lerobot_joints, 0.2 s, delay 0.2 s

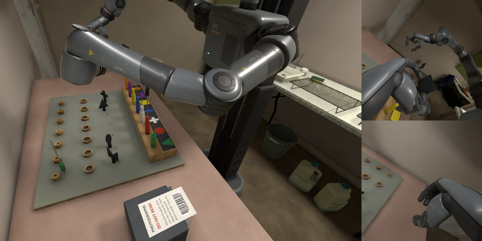R joints 70 103 -71 103 -92 50 -151, 559 -369 1025, 0 1 -100, 99 -11 0, 35, tips 17 21 123, 26 72 125, 6 73 125, -13 40 66. L joints 66 33 -45 71 143 -86 16, 493 -56 1085, -94 -30 -15, -32 93 16, 20, tips 17 -21 108, 26 -70 109, 6 -45 65, -13 -41 59. Torso joints 632. Base. Camera 621 606 1315, -40 -69 -60, -90 43 10
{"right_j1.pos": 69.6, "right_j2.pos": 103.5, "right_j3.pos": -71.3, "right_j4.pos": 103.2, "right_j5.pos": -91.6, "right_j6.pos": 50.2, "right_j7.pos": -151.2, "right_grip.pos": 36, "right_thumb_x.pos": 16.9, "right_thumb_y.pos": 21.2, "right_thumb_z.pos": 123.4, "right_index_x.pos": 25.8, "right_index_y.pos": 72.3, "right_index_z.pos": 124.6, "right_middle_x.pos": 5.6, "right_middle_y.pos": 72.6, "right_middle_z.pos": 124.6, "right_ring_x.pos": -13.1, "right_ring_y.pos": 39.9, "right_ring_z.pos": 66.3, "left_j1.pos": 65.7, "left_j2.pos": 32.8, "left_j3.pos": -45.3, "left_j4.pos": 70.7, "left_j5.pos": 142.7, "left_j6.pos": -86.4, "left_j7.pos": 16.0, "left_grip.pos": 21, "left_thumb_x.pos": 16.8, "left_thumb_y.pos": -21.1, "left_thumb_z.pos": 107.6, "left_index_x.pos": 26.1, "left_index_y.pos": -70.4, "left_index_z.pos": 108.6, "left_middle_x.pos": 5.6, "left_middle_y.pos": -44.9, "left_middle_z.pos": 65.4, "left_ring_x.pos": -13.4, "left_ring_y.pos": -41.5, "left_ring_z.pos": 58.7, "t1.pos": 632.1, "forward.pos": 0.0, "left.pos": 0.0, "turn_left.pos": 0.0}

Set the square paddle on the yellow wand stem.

{"right_j1.pos": 69.5, "right_j2.pos": 103.4, "right_j3.pos": -71.3, "right_j4.pos": 103.2, "right_j5.pos": -91.7, "right_j6.pos": 50.2, "right_j7.pos": -151.1, "right_grip.pos": 36, "right_thumb_x.pos": 17.0, "right_thumb_y.pos": 21.3, "right_thumb_z.pos": 123.4, "right_index_x.pos": 26.0, "right_index_y.pos": 72.0, "right_index_z.pos": 124.6, "right_middle_x.pos": 5.6, "right_middle_y.pos": 72.1, "right_middle_z.pos": 124.5, "right_ring_x.pos": -13.1, "right_ring_y.pos": 39.9, "right_ring_z.pos": 66.4, "left_j1.pos": 58.5, "left_j2.pos": 31.5, "left_j3.pos": -41.8, "left_j4.pos": 77.4, "left_j5.pos": 142.4, "left_j6.pos": -82.3, "left_j7.pos": 22.3, "left_grip.pos": 6, "left_thumb_x.pos": 17.5, "left_thumb_y.pos": -23.3, "left_thumb_z.pos": 107.2, "left_index_x.pos": 26.2, "left_index_y.pos": -67.1, "left_index_z.pos": 107.8, "left_middle_x.pos": 5.6, "left_middle_y.pos": -44.9, "left_middle_z.pos": 65.3, "left_ring_x.pos": -13.2, "left_ring_y.pos": -40.7, "left_ring_z.pos": 59.3, "t1.pos": 632.5, "forward.pos": 0.0, "left.pos": 0.0, "turn_left.pos": 0.0}
